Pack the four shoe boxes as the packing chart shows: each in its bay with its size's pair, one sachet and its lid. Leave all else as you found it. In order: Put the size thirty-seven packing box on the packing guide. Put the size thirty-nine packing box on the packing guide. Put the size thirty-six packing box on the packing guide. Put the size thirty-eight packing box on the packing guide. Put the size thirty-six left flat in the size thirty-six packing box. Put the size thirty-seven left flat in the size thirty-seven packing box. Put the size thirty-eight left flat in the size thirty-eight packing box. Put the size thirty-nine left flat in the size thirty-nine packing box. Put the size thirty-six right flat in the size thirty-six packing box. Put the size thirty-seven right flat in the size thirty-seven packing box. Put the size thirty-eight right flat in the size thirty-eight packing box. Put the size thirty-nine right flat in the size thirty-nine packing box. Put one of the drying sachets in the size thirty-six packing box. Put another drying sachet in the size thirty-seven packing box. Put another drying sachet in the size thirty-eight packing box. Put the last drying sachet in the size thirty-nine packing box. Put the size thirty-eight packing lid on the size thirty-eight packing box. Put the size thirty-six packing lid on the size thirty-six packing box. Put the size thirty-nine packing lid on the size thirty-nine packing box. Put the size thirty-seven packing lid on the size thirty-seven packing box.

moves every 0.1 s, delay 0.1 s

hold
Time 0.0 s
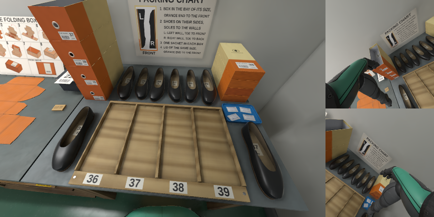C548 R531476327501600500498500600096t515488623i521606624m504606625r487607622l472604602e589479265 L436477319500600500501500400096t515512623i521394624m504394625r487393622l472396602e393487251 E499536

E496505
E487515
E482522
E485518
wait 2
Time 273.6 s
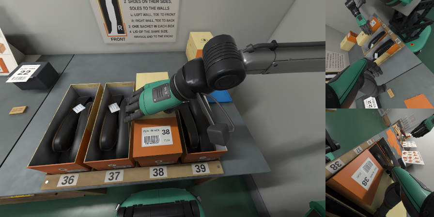C553 R496573300498596529401502486096t498484618i524633609m503611620r485610617l471618591e604518284 L379534289471595510405473484030t515476624i521431625m504431625r488430621l472428609e374519211 E495541

R501504499499500500500
hold
hold
hold
Rt499507502i500501499m500496500r500496501
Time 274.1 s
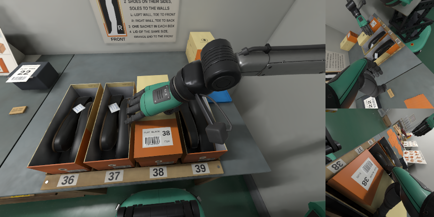C553 R496574299498596527401502486096t498484618i524633609m503611620r485610617l471618591e604519284 L379534289471595510405473484030t515476624i521431625m504431625r488430621l472428609e374519211 E495541

Rt501500500i501500500m500500501r500500501
Rt500499499i500501499m500501499r500501499l500501499
R500500500t499499499i500502498m500502499r500502499l499502498
Rt498499499i500503497m500502498r500502498l499503497
Rt498498499m500503498r500503498l499503497
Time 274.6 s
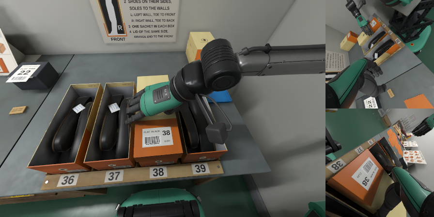C553 R496575300498596527401502486096t499482617i524632609m503612619r485611617l471619590e604519284 L379534289471595510405473484030t515476624i521431625m504431625r488430621l472428609e374519211 E495541

Rt506493498i499503496m500506497r501507496l500503497
Rt511493498i498499500r501507497l500501499
Rt512494499i498496502m501505499r502506498l501499501
Rt511497499i498492504m501503500l501498503
Rt508498499i499494502r501502500l501497503
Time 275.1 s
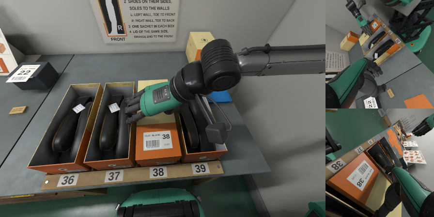C553 R496575300498596527401502486096t507475615i522629612m503619616r486620613l470622587e604519284 L379534289471595510405473484030t515476624i521431625m504431625r488430621l472428609e374519211 E495541

Rm500501500r500501500l501497503
R500499500i500498500
R500495500e500493499
R501490501i500499501e500492498
R504482504
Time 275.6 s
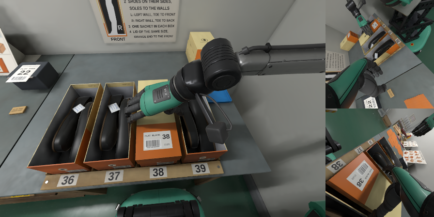C553 R496574300498596527401502486096t514473614i521622614m504621616r487621612l472617593e604518284 L379534289471595510405473484030t515476624i521431625m504431625r488430621l472428609e374519211 E495541

R509476511
R518477524499501500500i500499500
R528483537
R535489547499501500500
R539493552499502500500
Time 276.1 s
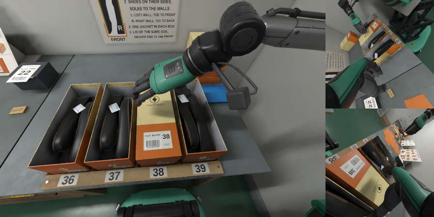C553 R504564310498596527401502487096t514473614i521621615m504621616r487621612l472617593e609518280 L379535289471595510405473484030t515476624i521431625m504431625r488430621l472428609e374519211 E495541

R541494553499502500500e507505493
R541495553499502500500e502502498
R540494554e498503503
R540494554499502500500e494501507
R540494553
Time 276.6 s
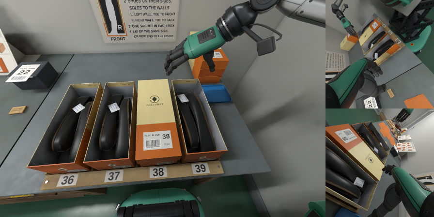C553 R525560339498597525401501490096t514473614i521621615m504621616r487621612l472617593e611521277 L379534289471595510405473484030t515476624i521431625m504431625r488430621l472428609e374519211 E495541

R540494553500502499500
R540494554500502499500
R539494553500502500500
R536497549500502500500
R531500542
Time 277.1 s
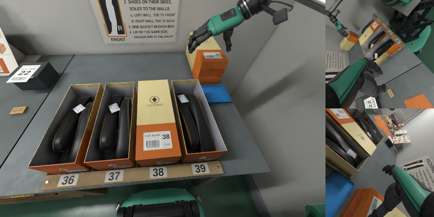C553 R546557368498597523400499493096t514473614i521621615m504621616r487621612l472617593e602522286 L379535289471595510405473484030t515476624i521431625m504431625r488430621l472428609e374519211 E495541

R521503528500501499500
R511505515
R505503506
hold
hold
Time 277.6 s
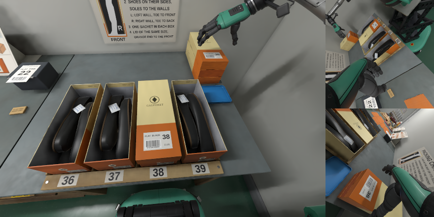C553 R556559381498598522400499494096t514473614i521621615m504621616r487621612l472617593e590522294 L379535289471595510405473484030t515476624i521431625m504431625r488430621l472428609e374519211 E495541

hold
hold
B505500500
B514500500
B522500500
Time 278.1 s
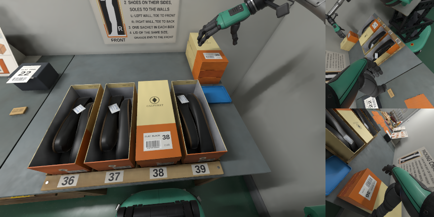C553 R556558382499597523400500494096t514473614i521621615m504621616r487621612l472617593e590522295 L379534290471595511405473484030t515476624i521431625m504431625r488430621l472428609e374519211 E495541

B527500500
B528500500
B525501501
B519501501
B510500500
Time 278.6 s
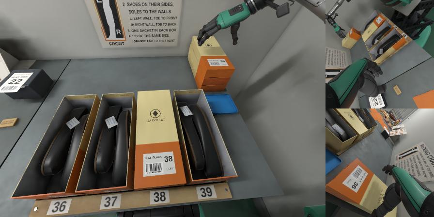C553 R556559381499598522400500494096t514473614i521621615m504621616r487621612l472617593e590522293 L379535289471595510405473484030t515476624i521431625m504431625r488430621l472428609e374519209 E495541

R500498498
hold
hold
hold
hold
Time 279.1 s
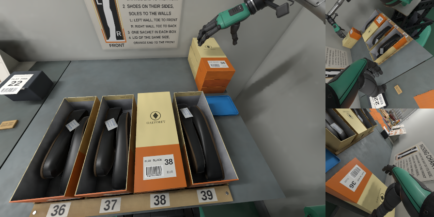C553 R556559382499597522400500494096t514473614i521621615m504621616r487621612l472617593e590522295 L379535289471595511405473484030t515476624i521431625m504431625r488430621l472428609e374519211 E495541

hold
hold
R501504499
R501511500
R502519500
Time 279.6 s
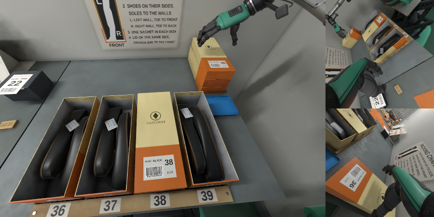C553 R557560382499597522400500494096t514473614i521621615m504621616r487621612l472617593e590522295 L379535289471595510405473484030t515476624i521431625m504431625r488430621l472428609e374519211 E495541

R502524500500500499500
R502525500
R501522499
R500516499
R500510500
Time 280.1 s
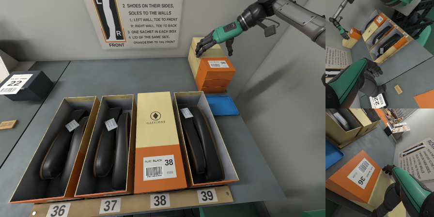C553 R557572382500598522400501494096t514473614i521621615m504621616r487621612l472617593e591528294 L379535289471595510405473484030t515476624i521431625m504431625r488430621l472428609e374519211 E495541

R500504500
hold
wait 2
Rt492502502i503504498m500496504r500495504
Rt494511506m500490503r499490504
Rt494514507m500489503r498490504
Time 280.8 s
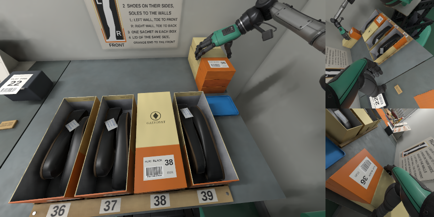C553 R557574382499597522400501494096t513473614i522621614m504621617r487621613l472617593e592529294 L379535289471595510405473484030t515476624i521431625m504431625r488430621l472428609e374519211 E495541

Rt491517505i501503499m500489502r499489504
Rt491517504m499490502r499489503
Rt492518503i500502499m499489502
Rt495518504i500503499m499489502r499490503
Rt495519503i500503498r500490503
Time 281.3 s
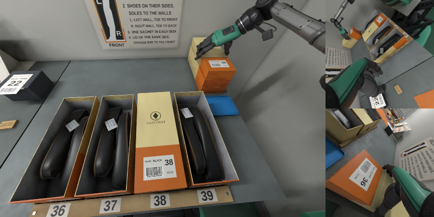C553 R557574382500597522400501494096t500484619i524627612m503612620r485611617l472617593e592529294 L379535289471595510405473484030t515476624i521431625m504431625r488430621l472428609e374519211 E495541

Rt495517503i500503498m501490502
Ri500504497
hold
R500500500
hold
R500496499
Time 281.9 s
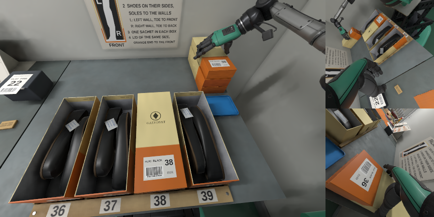C553 R557574382499597522400501495096t497487618i525633608m503611620r485612617l471617592e592529294 L379535289471595510405473484030t515476624i521431625m504431625r488430621l472428609e374519211 E495541

R499492498
R494485493500499500500
R487480486e514490490
R475481476e521491485
R464485467500500501500e523495483
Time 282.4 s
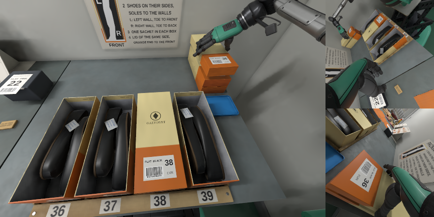C553 R554568378499597522400501494096t496486618i525633608m503611620r485612617l471617592e595526292 L379535289471595510405473484030t515476624i521431625m504431625r488430621l472428609e374519211 E495541

R456489461501499502500e521497484
R451492459e516496486
R449494458500499502500e510496491
R449493458e505496495
R449493458500499502500e501496499
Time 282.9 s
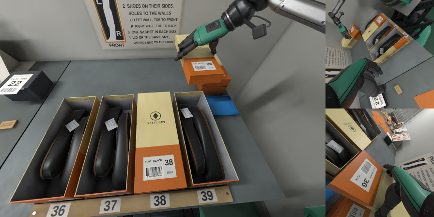C553 R531563358498597524400499493096t496486618i525633608m503611620r485612617l471617592e605524284 L379535289471595510405473484030t515476624i521431625m504431625r488430621l472428609e374519211 E495541

R449492458e498494501
R450494458500499502500e493492505
R450494458e489491508
R450497457500499502500e486490510
R450498457501499503500
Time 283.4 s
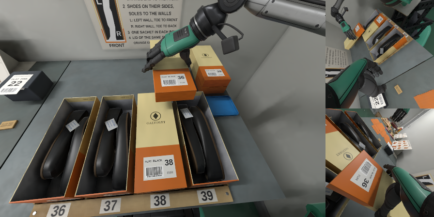C553 R504560335495597524400497492096t496486618i525633608m503611620r485612617l471617592e602520286 L379535289471595510405473484030t515476624i521431625m504431625r488430621l472428609e374519211 E495541

R450499457
R450499457
R450499457500499502500e466485516
R450500457e462484515
R451499457501499502500e458483513
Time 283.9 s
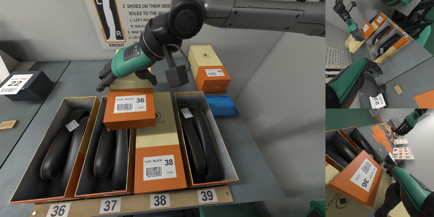C553 R477559311492597525401494490096t496486618i525633608m503611620r485612617l471617592e588513294 L379535289471595510405473484030t515476624i521431625m504431625r488430621l472428609e374519211 E495541

R451499457e451484511
R450499458501500502500e447485508
R451500458501500502500
R455501461501499502500
R461502468
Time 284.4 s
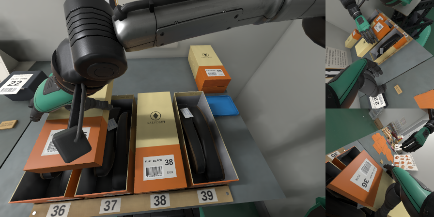C553 R450559288490596526401492489096t496486618i525633608m503611620r485612617l471617592e561505299 L379535289471595510405473484030t515476624i521431625m504431625r488430621l472428609e374519211 E495541

R473503478500500502500
R485503488
R495502496
hold
hold
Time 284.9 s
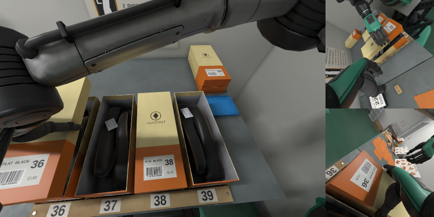C553 R437561277488596526401491489096t496486618i525633608m503611620r485612617l471617592e546505298 L379535289471595510405473484030t515476624i521431625m504431625r488430621l472428609e374519211 E495541

R500499500
hold
hold
R499508499500501502500e500502500
R498516498500503504500e498505501
R499518497500503503500
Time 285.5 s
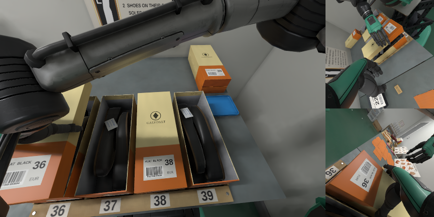C553 R437563276486596526401489490096t496486618i525633608m503611620r485612617l471617592e546505298 L379534289471595510405473484030t515476624i521431625m504431625r488430621l472428609e374518211 E495541

R499515498500502502500
R499513499
R499509501
R497505502501500499500
R496502502501500498500
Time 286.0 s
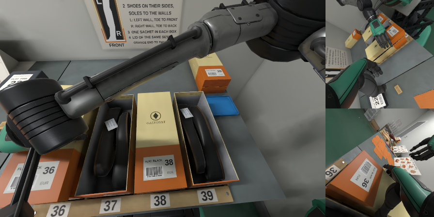C553 R436571276485595527401486493096t496486618i525633608m503611620r485612617l471617592e544509299 L379535289471595510405473484030t515476624i521431625m504431625r488430621l472428609e374519211 E495541

R496502501501501495500
R497504501501501493500e489500498
R498504500499500494500e491508500
R499504501498500496500e496511502
R500504502497500498500e500512503
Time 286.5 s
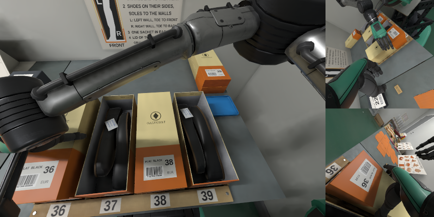C553 R435573277494596527400496493096t496486618i525633608m503611620r485612617l471617592e539510299 L379535289471595510405473484030t515476624i521431625m504431625r488430621l472428609e374519211 E495541

R501506502497500499500e502515504
R501505501498500500500e503515504
R501504500499500500500e502513503
hold
hold
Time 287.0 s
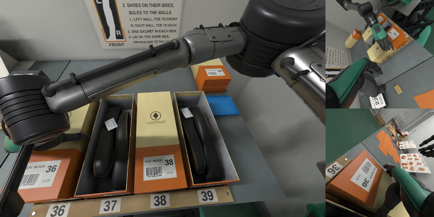C553 R435575277495597523400497494096t496486618i525633608m503611620r485612617l471617592e540517300 L379534289471595510405473484030t515476624i521431625m504431625r488430621l472428609e374519211 E495541

hold
Rt499508502m500495501r500495502l500501499
Rt501500500m500500501r500500501l500501500
R500500499t500499499i500501499m500501499r500501499l500501499
Rt499498499i500502498m500501498r500501498l500502498
R500500500t497499499i500503497m500502498r500502498l500501499
Rt497498499i500503497m500503498r500503498l500501498
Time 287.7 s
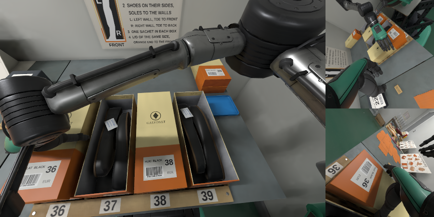C553 R435575277495597523400497494096t496484616i525634607m503613619r485614616l471618591e540517300 L379534289471595510405473484030t515476624i521431625m504431625r488430621l472428609e374519211 E495541

Rt499498499i500503497m500503498r500503498l500501499
Rt505496499i499500499m500503498r500504498l501500500
Rt512494500i498492506m501504499r501504498l500499501
Rt515494499i497488508m501504499r502504499
R500499500t514495499i498488508r502503499
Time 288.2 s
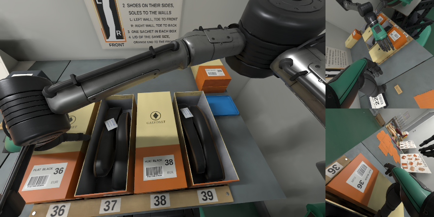C553 R435575277495597523400497494096t499479615i524635605m503617616r485618613l471619591e540518300 L379534289471595510405473484030t515476624i521431625m504431625r488430621l472428609e374519211 E495541

R500495500t509496499i498492505
R501490500t505497500m500501500l501500500e502506501
R505482503t503499500i499497502e508508503
R511477508499500500500
R524479519
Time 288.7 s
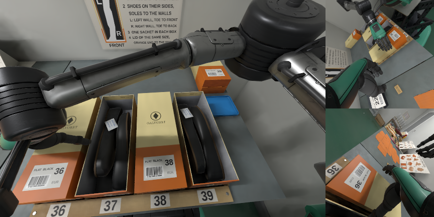C553 R436571278495597523400497494096t514473615i521622614m504621616r487621613l472618591e541519301 L379535289471595510405473484030t515476624i521431625m504431625r488430621l472428609e374519211 E495541

R536484530
R546492538500500499500
R551496542t500499500
R553498543e557505492
R553498543
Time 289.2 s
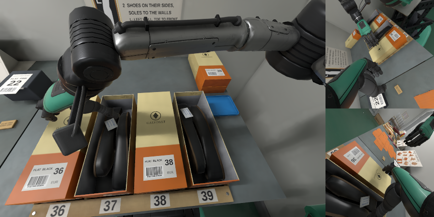C553 R455564294495597523400497493096t515473614i521621615m504621616r487621613l472618591e564520302 L379534289472595510405473484030t515476624i521431625m504431625r488430621l472428609e374519211 E495541

R552498543
R552499543
R552499544500500498500
R553499543e533505482
R552498543e528504483
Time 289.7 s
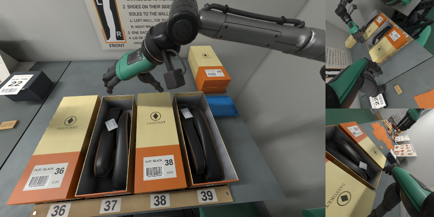C553 R483563318496597523400498493096t515472615i521621615m504621616r487621613l472618591e591526294 L379535290472595510405473484030t515476624i521431625m504431625r488430621l472428609e374519211 E495541

R552498543e522505485
R552500543499500499500e516506488
R552501543e514505489
R551504542e509505493
R551506543e504505497
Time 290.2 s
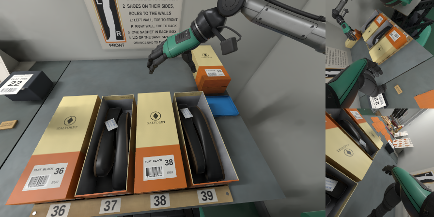C553 R511563342497597522400498493096t515472615i521621615m504621616r487621613l472618591e603528286 L379535289471595510405473484030t515476624i521431625m504431625r488430621l472428609e374519211 E495541

R551507543e500504500
R551508542501500499500e496503503
R551508542
R551508542500500499500
R546510538500500498500
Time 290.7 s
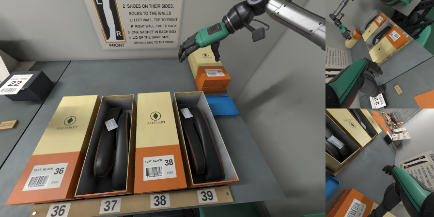C553 R539567366497597522400498493096t515472615i521621615m504621616r487621613l472618591e602531287 L379535289471595510405473484030t515476624i521431625m504431625r488430621l472428609e374519211 E495541

R539510533
R526511522
R514509512
R505504505
hold
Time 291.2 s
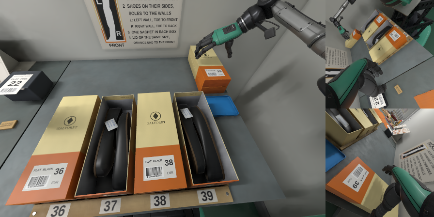C553 R557573380498598522400499493096t515472614i521621615m504621616r487621613l472618591e592532293 L379535289471595510405473484030t515476624i521431625m504431625r488430621l472428609e374519211 E495541

hold
R500500500
R500501500
R499507501500499500500
R499513501
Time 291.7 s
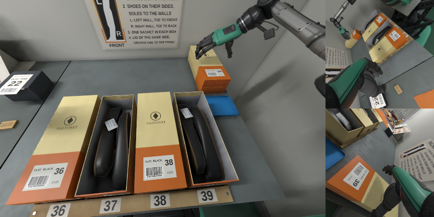C553 R557573381498597522400500493096t515472614i521621615m504621616r487621613l472618591e592532294 L379535289471595510405473484030t515476624i521431625m504431625r488430621l472428609e374519211 E495541

R499520501
R500524501500499499500
R500521500
R500512500500500500500
R500505499e501499500
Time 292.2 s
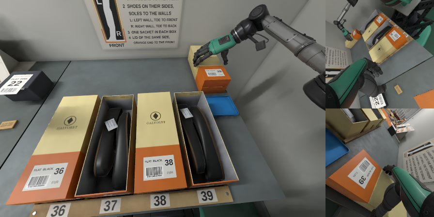C553 R557583381499598522400501491096t515472614i521621615m504621616r487621613l472618591e590536294 L379535289471595510405473484030t515476624i521431625m504431625r488430621l472428609e374519211 E495541

Re502497500
hold
R500500500
hold
hold
Rt487503501i503505497m500496504r499495504
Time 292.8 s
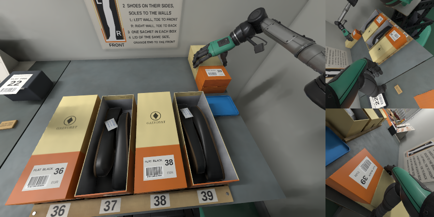C553 R557584381499598522400500491096t515472614i521621615m504621616r487621613l472618591e590536294 L379535289471595510405473484030t515476624i521431625m504431625r488430621l472428609e374519211 E495541

Rt488512505m500491503r499490504
Rt489516506m500489503r498490504
Rt492518505i501502499m500489503r499489504
Rt494517504m500490502r499489503
Rt496517504i501501500m500489502
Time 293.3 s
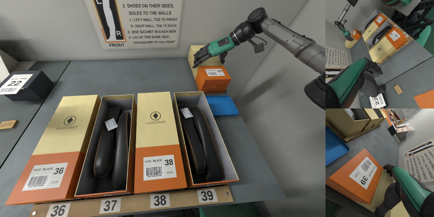C553 R557584381499598522400501491096t501483618i524626612m503613620r486613617l472618591e590536294 L379535289471595510405473484030t515476624i521431625m504431625r488430621l472428609e374519211 E495541

Rt498517504i501502499r500490503
Rt498518504
Rt497517504i500502499
Ri500502499r500490503
hold
hold
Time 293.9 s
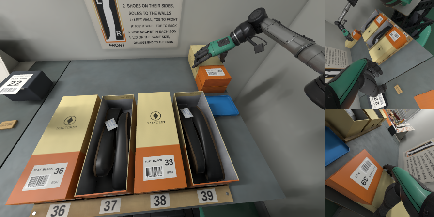C553 R557584381498597522400500491096t497486618i525630610m503612620r485612617l472618591e590536294 L379535289471595510405473484030t515476624i521431625m504431625r488430621l472428609e374519211 E495541

R500496499
R499491498
R497481494
R494472488
R488465478
R483464467500500501500
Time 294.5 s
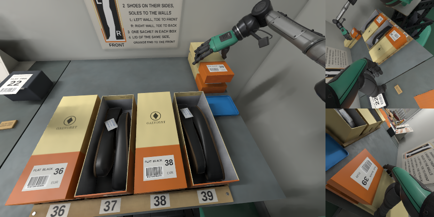C553 R555577379499597522400501491096t497486618i525630610m503612620r485612617l472618591e594533292 L379535289471595510405473484030t515476624i521431625m504431625r488430621l472428609e374519211 E495541

R482468455500499502500e535492471
R482474447501499503500e536493467
R482480442501499504500e533496465
R482485440500499504500e529498464
R480491439500499504500e525498465
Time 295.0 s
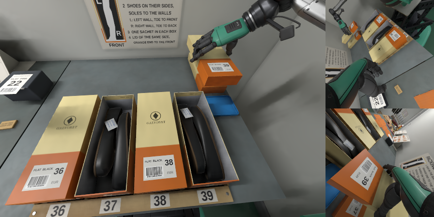C553 R546562354495597525400498490096t497486618i525630610m503612620r485612617l472618591e612530277 L379535289472595510405473484030t515476624i521431625m504431625r488430621l472428609e374519211 E495541

R479495439
R478498439500499503500
R478499440500499504500
R480501445
R483503453500499503500
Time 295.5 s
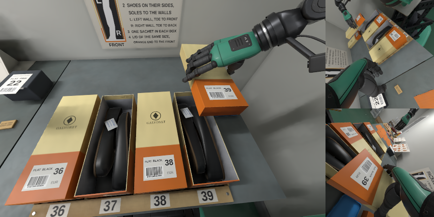C553 R535558321490596526401493489096t497486618i525630610m503612620r485612617l472618591e623528258 L379534289472595510405473484030t515476624i521431625m504431625r488430621l472428609e374519211 E495541

R488505468
R493504482
R497502493
R499501498
hold
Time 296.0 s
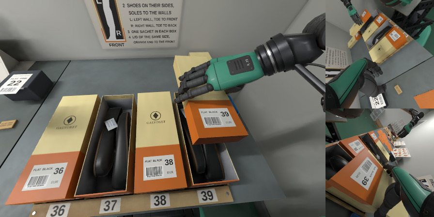C553 R530560306488596527401490488096t497486618i525630610m503612620r485612617l472618591e626528251 L379534289471595510405473484030t515476624i521431625m504431625r488430621l472428609e374519211 E495541

hold
B499500500
B490500500
B475500500
B462500501
B458500501
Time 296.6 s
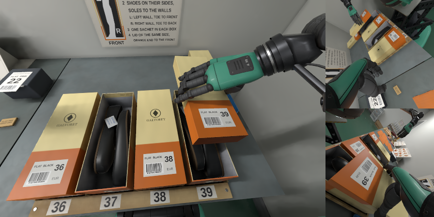C554 R530561306487596525401490488096t497486618i525630610m503612620r485612617l472618591e626528249 L379535289472595509405473484030t515476624i521431625m504431625r488430621l472428609e374518209 E495541

B463500500
B476500500
hold
hold
R500501504
